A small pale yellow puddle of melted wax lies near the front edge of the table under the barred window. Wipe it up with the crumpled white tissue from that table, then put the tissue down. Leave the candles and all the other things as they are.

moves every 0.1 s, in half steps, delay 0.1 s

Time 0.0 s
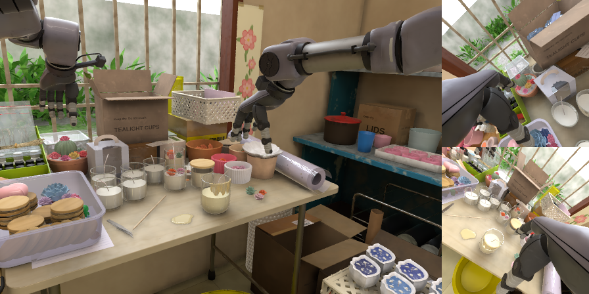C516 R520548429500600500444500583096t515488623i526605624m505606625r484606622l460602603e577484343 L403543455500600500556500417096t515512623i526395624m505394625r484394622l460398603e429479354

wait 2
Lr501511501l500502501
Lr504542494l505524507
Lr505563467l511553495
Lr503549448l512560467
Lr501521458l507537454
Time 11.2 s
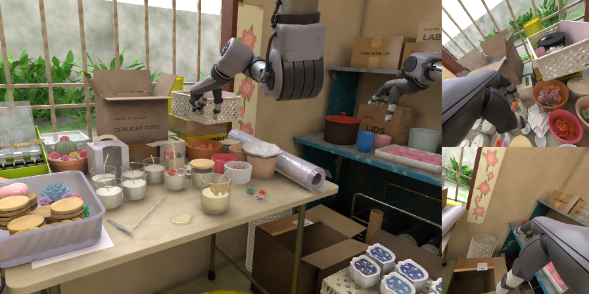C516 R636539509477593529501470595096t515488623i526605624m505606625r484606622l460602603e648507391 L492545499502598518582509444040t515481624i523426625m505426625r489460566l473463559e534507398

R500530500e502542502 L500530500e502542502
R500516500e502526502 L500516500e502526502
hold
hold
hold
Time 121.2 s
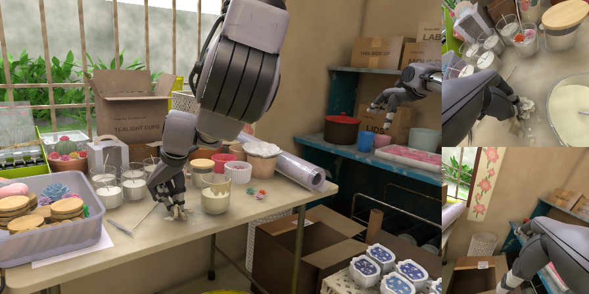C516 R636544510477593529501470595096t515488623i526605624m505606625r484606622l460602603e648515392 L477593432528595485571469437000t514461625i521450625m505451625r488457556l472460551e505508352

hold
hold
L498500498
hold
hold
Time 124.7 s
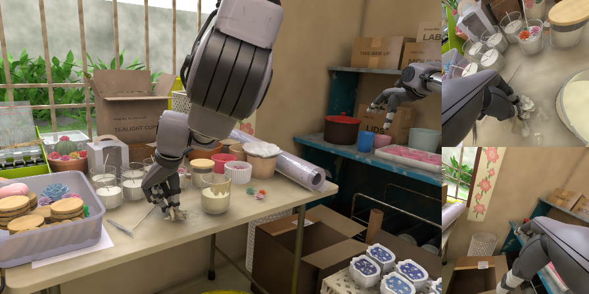C516 R636544510477593529501470595096t515488623i526605624m505606625r484606622l460602603e648515392 L474593429528595485571469437000t514461625i521450625m505451625r488457556l472460551e502506350

hold
hold
L500500498
hold
hold
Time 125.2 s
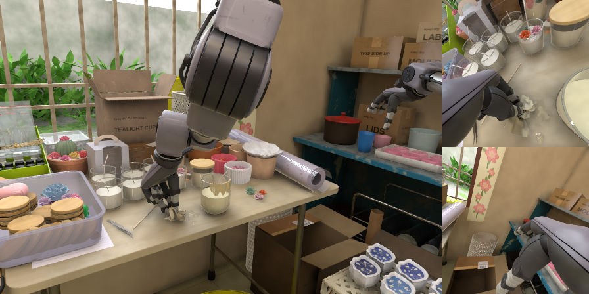C516 R636544510477593529501470595096t515488623i526605624m505606625r484606622l460602603e648515392 L474593429528595485571469437000t514461625i521450625m505451625r488457556l472460551e502506350

hold
hold
hold
L498500500
hold
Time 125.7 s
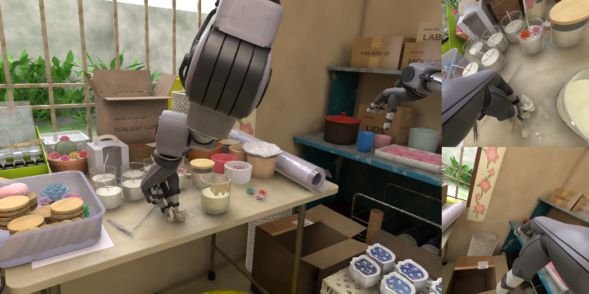C516 R636544510477593529501470595096t515488623i526605624m505606625r484606622l460602603e648515392 L474593429528595485571469437000t514461625i521450625m505451625r488457556l472460551e502506350

L498500498
hold
L498500498
hold
hold
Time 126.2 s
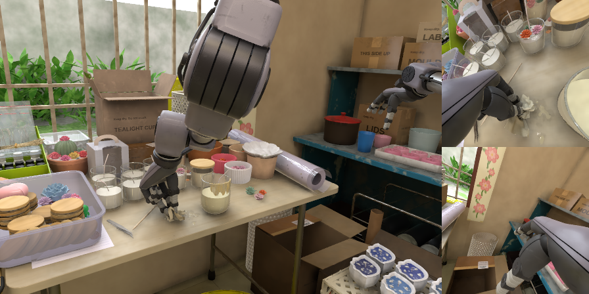C516 R636544510477593529501470595096t515488623i526605624m505606625r484606622l460602603e648515392 L473593429528595485571469437000t514461625i521450625m505451625r488457556l472460551e501506350

L500500498
L498500498
hold
L498500498
hold
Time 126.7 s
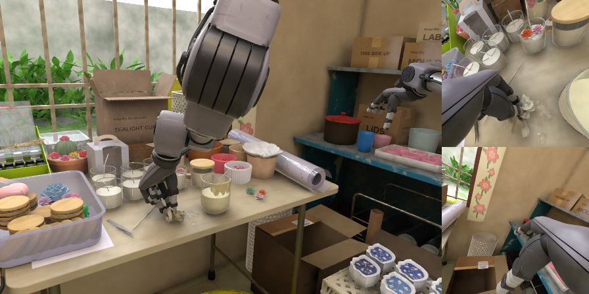C516 R636544510477593529501470595096t515488623i526605624m505606625r484606622l460602603e648515392 L473593428528595485571469437000t514461625i521450625m505451625r488457556l472460551e501505349

L498500498
hold
hold
L498500498
hold
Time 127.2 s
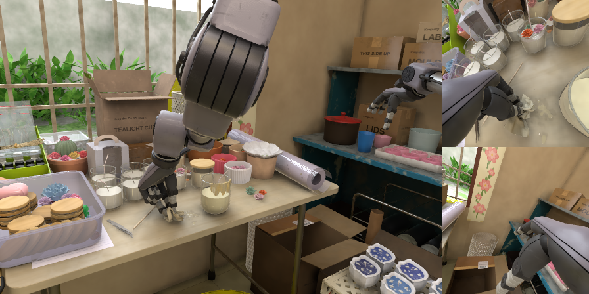C516 R636544510477593529501470595096t515488623i526605624m505606625r484606622l460602603e648515392 L472593428528595485571469437000t514461625i521450625m505451625r488457556l472460551e501505349

hold
hold
L498500498
hold
hold
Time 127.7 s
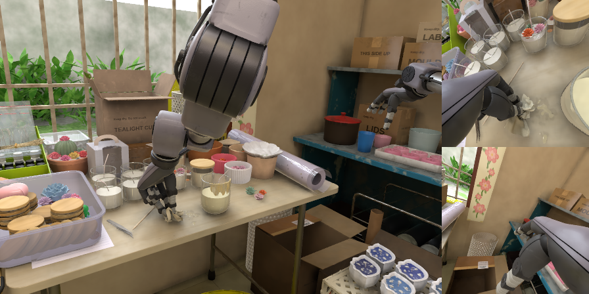C516 R636544510477593529501470595096t515488623i526605624m505606625r484606622l460602603e648515392 L472593427528595485571469437000t514461625i521450625m505451625r488457556l472460551e500505349

hold
L498500498
hold
hold
hold
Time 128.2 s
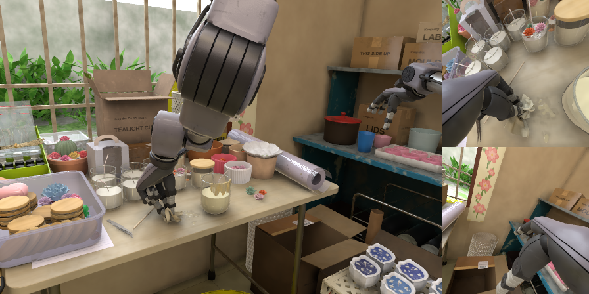C516 R636544510477593529501470595096t515488623i526605624m505606625r484606622l460602603e648515392 L472593427528595485571469437000t514461625i521450625m505451625r488457556l472460551e500505349

L498500498
hold
hold
hold
L498500498
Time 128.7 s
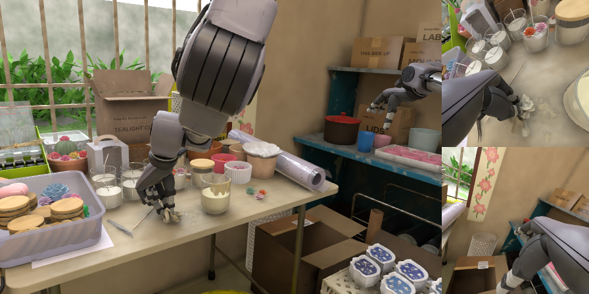C516 R636544510477593529501470595096t515488623i526605624m505606625r484606622l460602603e648515392 L471593427528595485571469437000t514461625i521450625m505451625r488457556l472460551e499504349

hold
hold
hold
L498500500
L498500498
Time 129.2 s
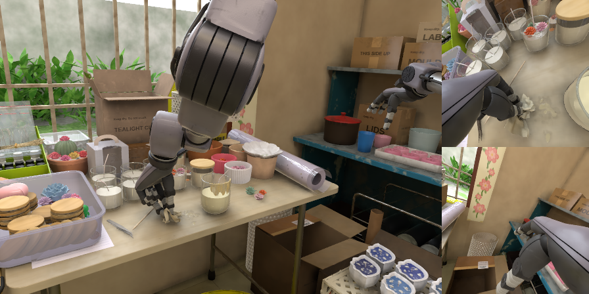C516 R636544510477593529501470595096t515488623i526605624m505606625r484606622l460602603e648515392 L471593427528595485571469437000t514461625i521450625m505451625r488457556l472460551e499504348

hold
L498500498
hold
hold
L498500498
